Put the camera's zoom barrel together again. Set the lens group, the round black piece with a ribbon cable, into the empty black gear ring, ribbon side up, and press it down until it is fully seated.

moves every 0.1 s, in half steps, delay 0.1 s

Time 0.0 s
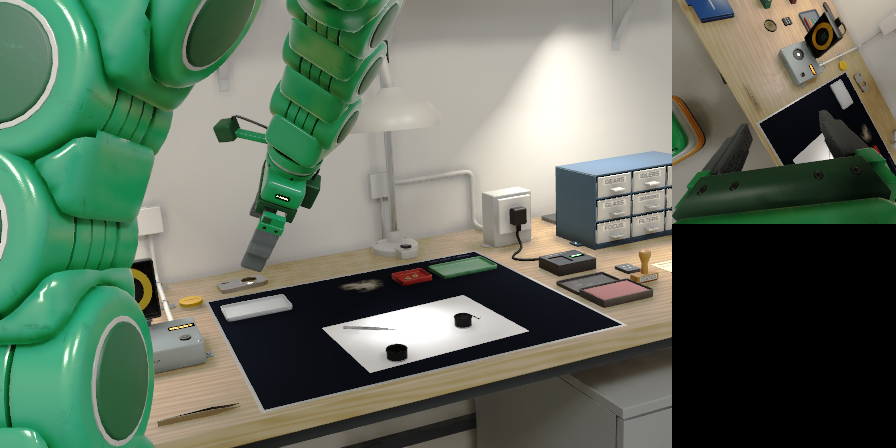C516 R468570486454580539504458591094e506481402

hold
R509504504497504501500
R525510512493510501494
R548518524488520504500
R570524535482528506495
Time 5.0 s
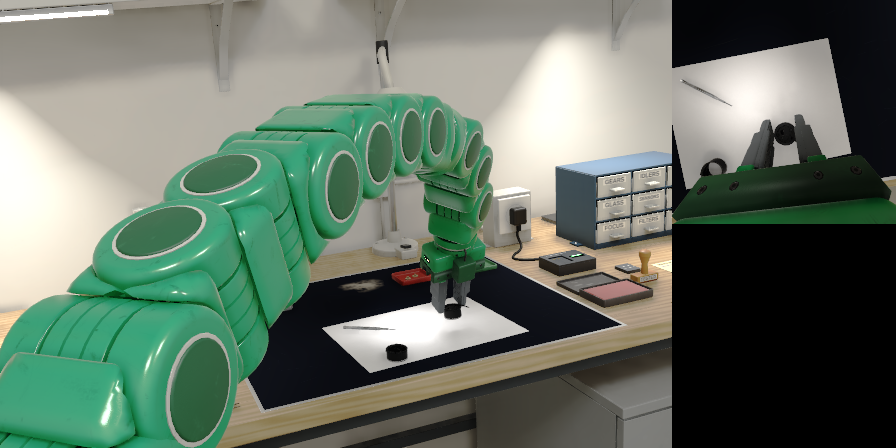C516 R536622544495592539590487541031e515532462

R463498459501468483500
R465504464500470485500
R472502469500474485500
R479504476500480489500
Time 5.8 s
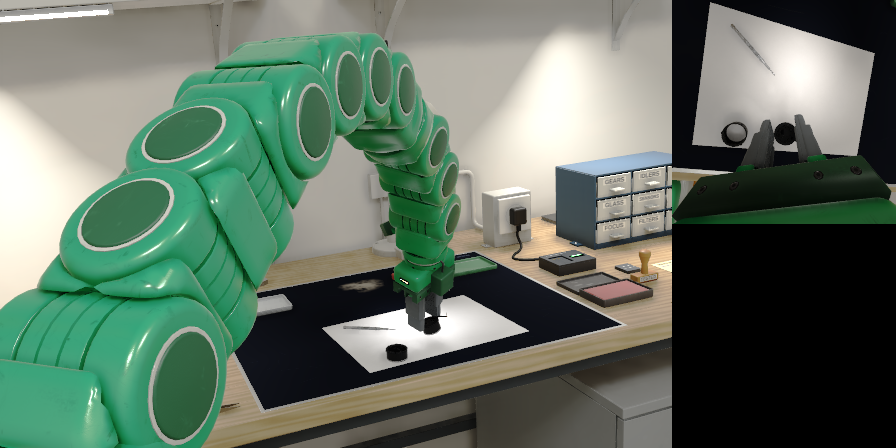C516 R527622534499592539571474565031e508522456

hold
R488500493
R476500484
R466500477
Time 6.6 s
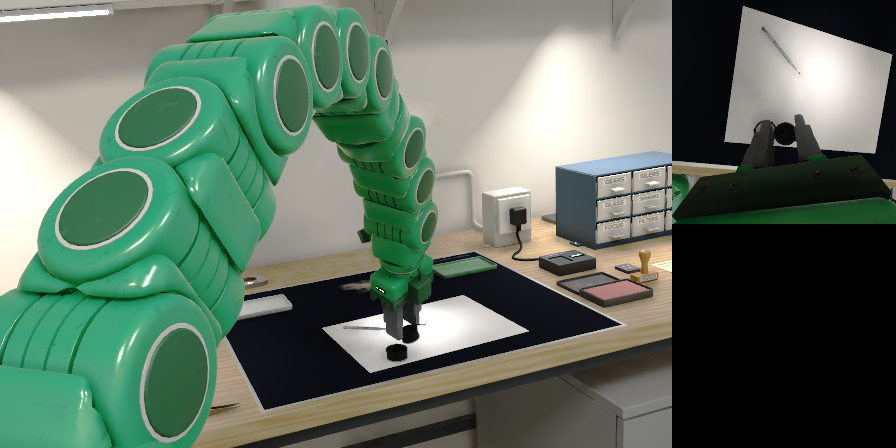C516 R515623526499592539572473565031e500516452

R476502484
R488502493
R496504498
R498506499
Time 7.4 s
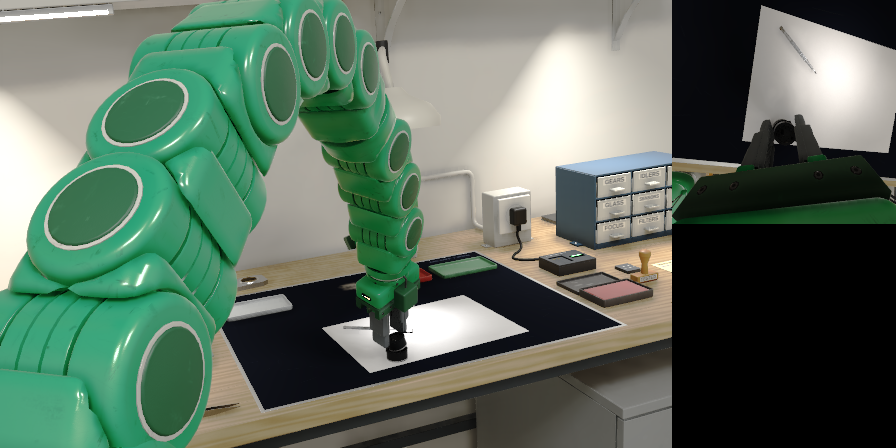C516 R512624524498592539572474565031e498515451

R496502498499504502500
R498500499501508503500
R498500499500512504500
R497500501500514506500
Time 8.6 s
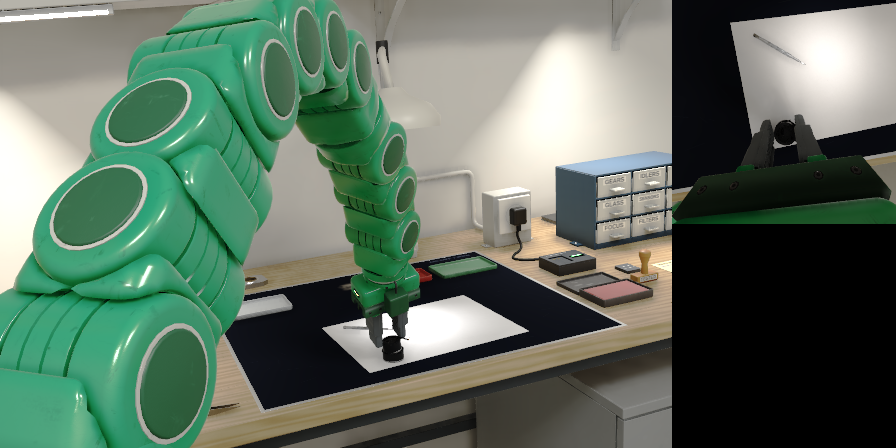C516 R511625524499592539593487534031e496516452

R502500501499522508500
R502500501501524509500
R500502500500526511500
R502502501499528513500
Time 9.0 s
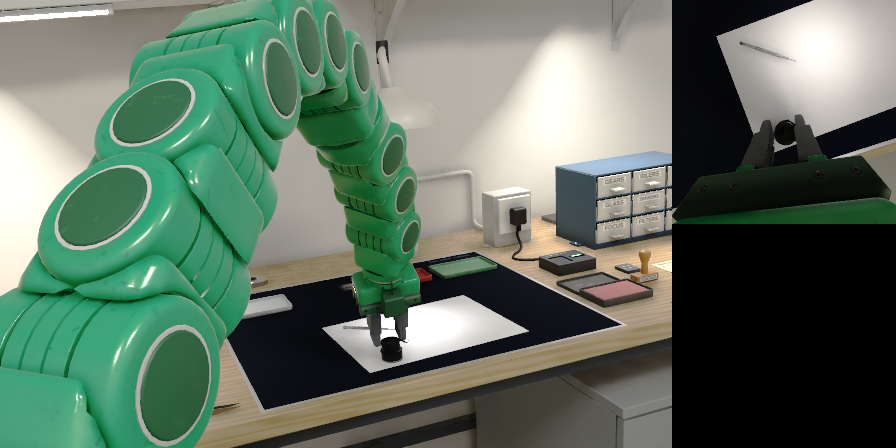C516 R511625524499592539599494516031e495516452

R504504502500526511500
R502502501501514507500
R500500500501504503500
R500498500
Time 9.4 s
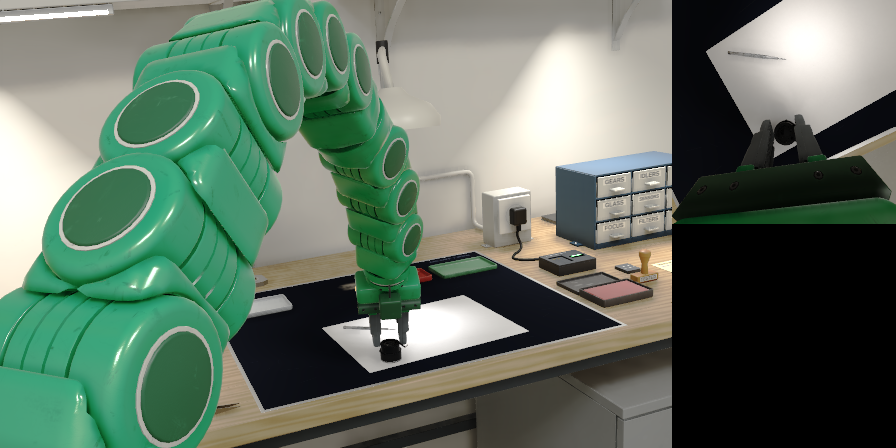C516 R511626524498592539600500504031e496517453

hold
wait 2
R500502500
R500504500
R500506500
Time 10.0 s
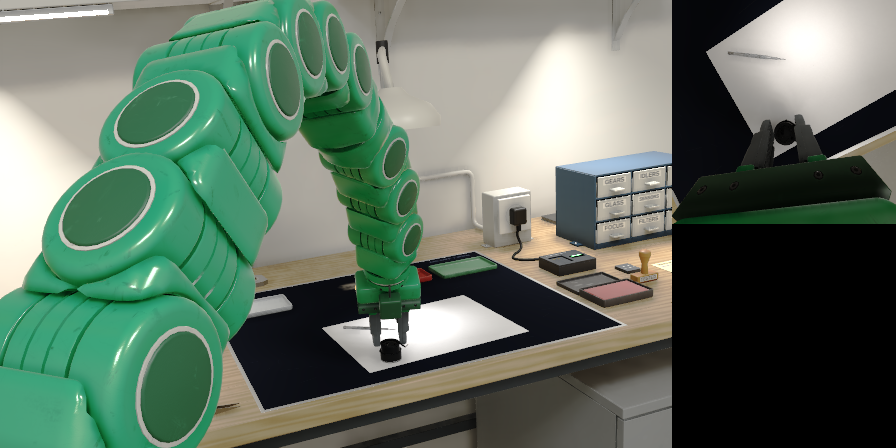C516 R512626524499592539600500504031e496517453

R500506500500500500510
R500502500500500500505
hold
hold
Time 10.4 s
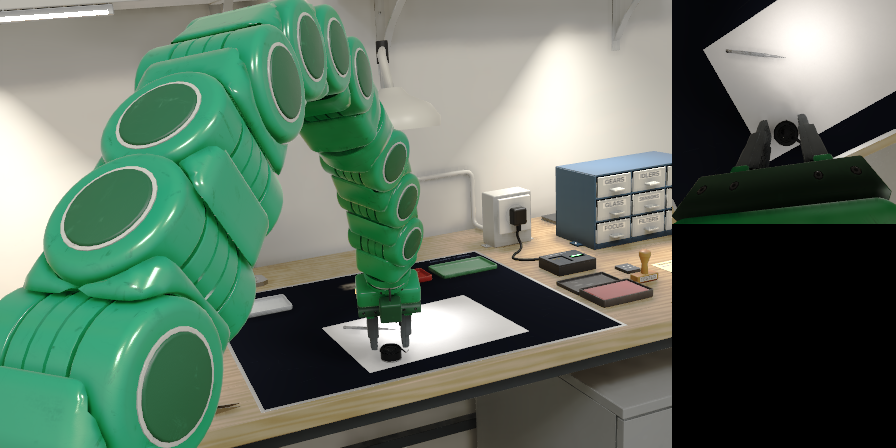C516 R511627524499592539600500504036e496518453

hold
hold
R500494500
R500490500500500500487
R499492502
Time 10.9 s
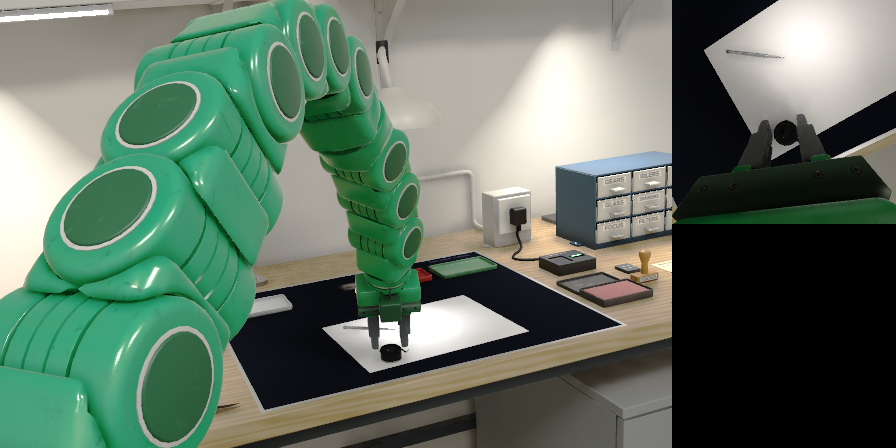C516 R512626524499592539600500504035e496517453

R498496504500500500490
R498500504
R499504502
R500506500
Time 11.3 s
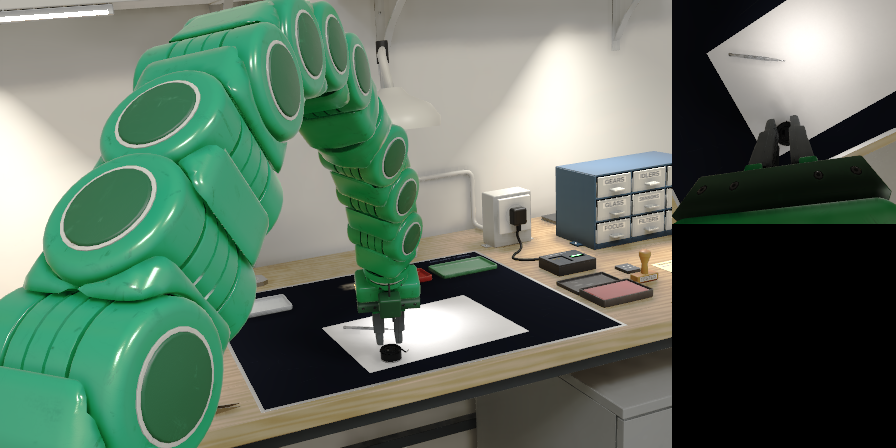C516 R511626525499592539600500504019e496517453

R500506500
R500504500
R500504500
R500504500
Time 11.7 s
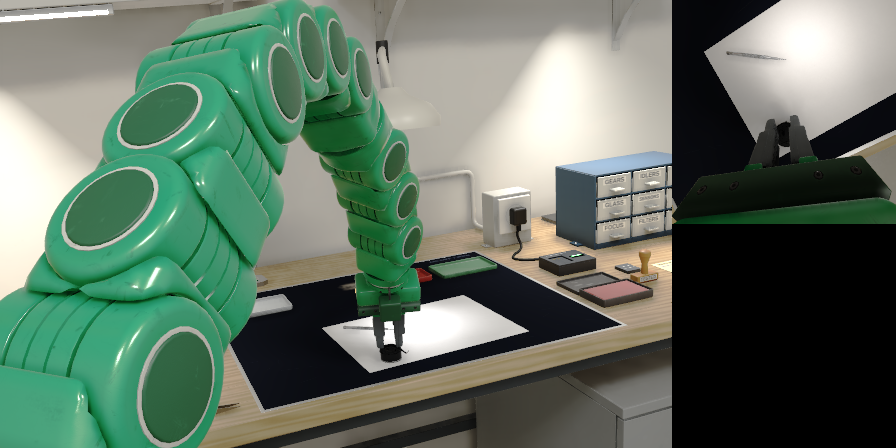C516 R511627525499592539600500504019e496518453

R500506500
hold
hold
R500500500
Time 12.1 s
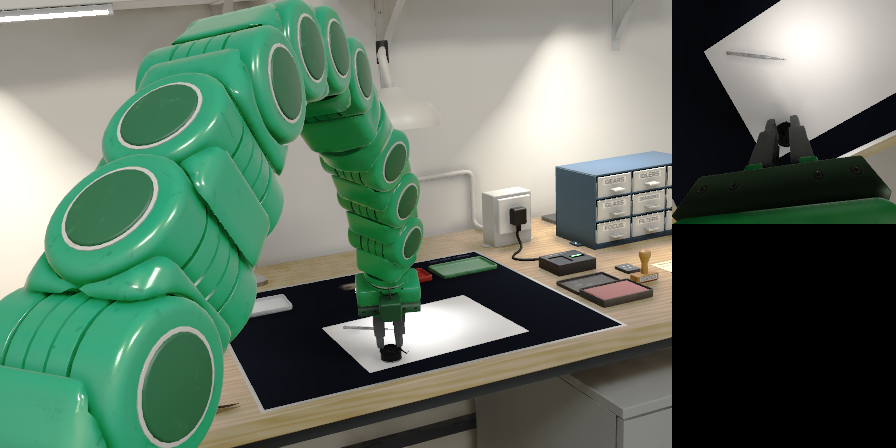C516 R511627525498592539600500504019e496518453

R500494500500500500507
R498480499
R499466493500500500515
R493458475
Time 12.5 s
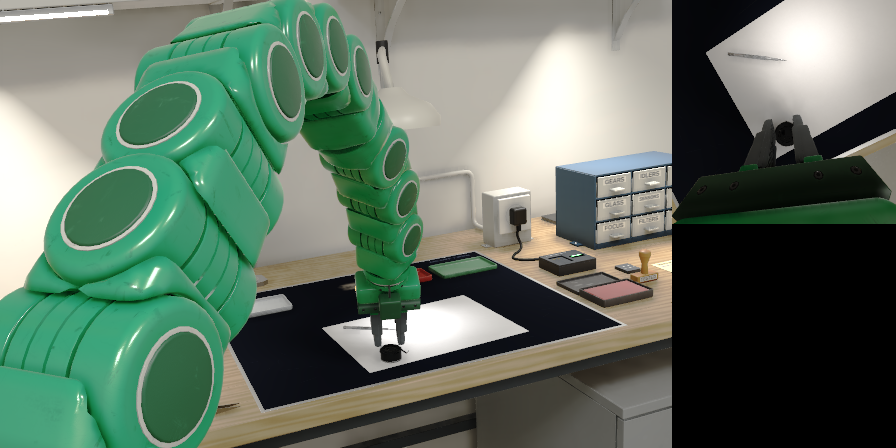C516 R511624525499592539600500504032e495515452

R485454457498500499514
R483456447
R486458449498500499506
R489468459
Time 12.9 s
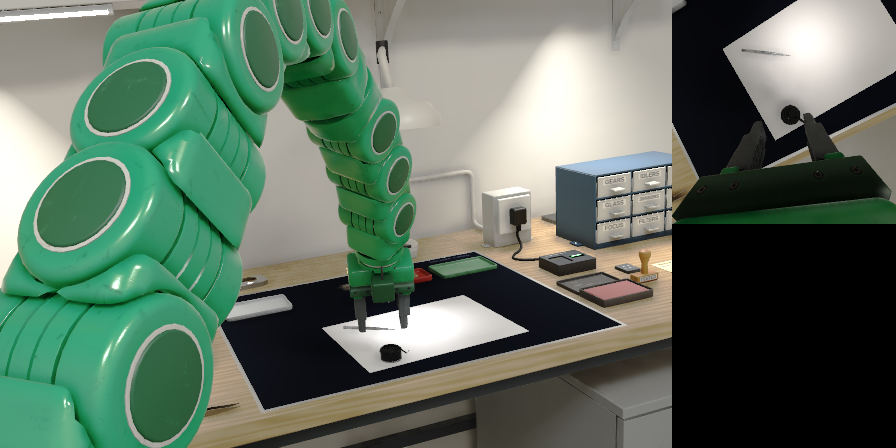C516 R508614516499592539600499504059e492504443

R492478471
R495490487
hold
R500500500
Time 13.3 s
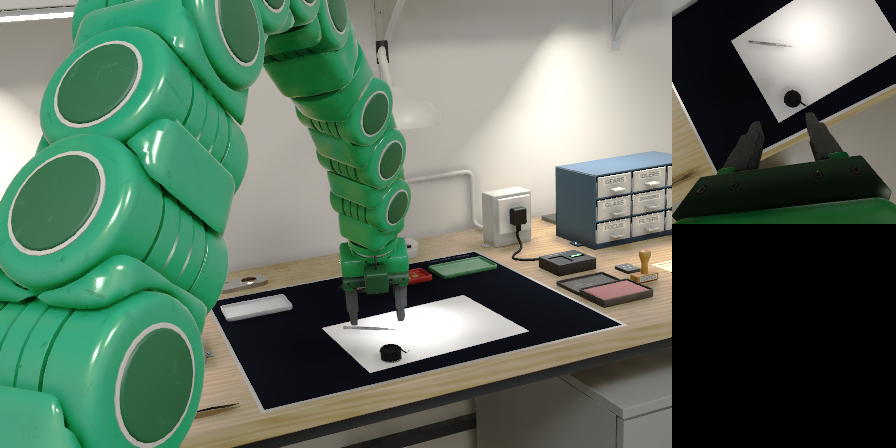C516 R507611510499592539600499504059e490501440

hold
hold
hold
hold
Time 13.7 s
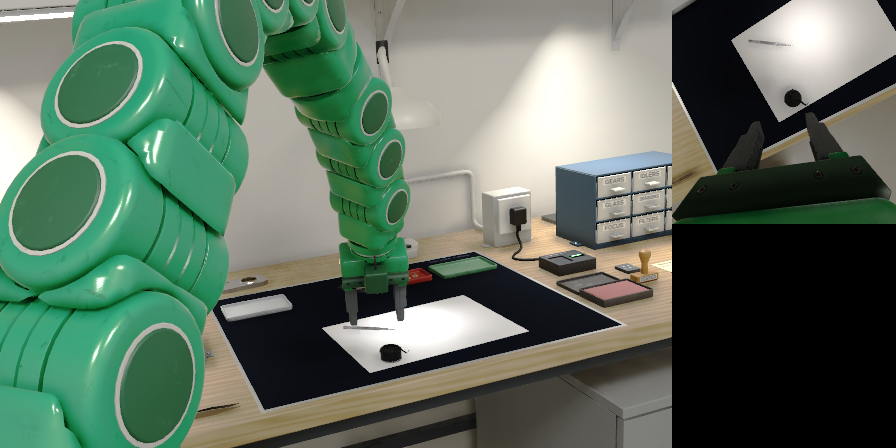C516 R507611510499592539600499504059e490501441

hold
hold
hold
hold
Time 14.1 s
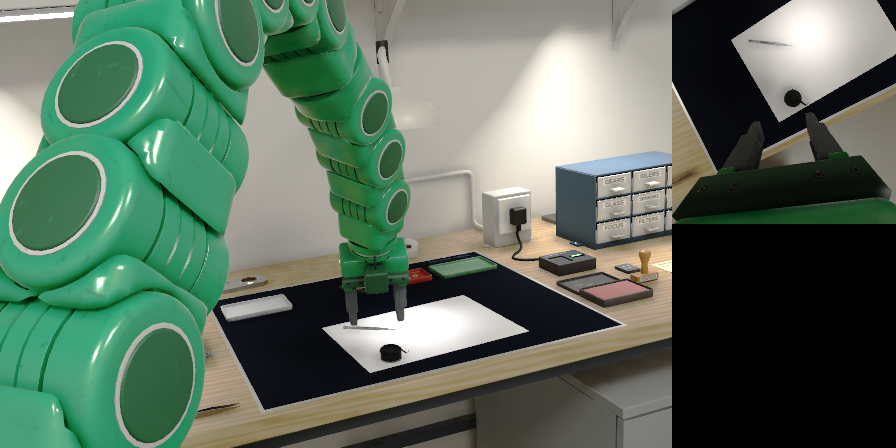C516 R507611510499592539600499504059e490501441

done
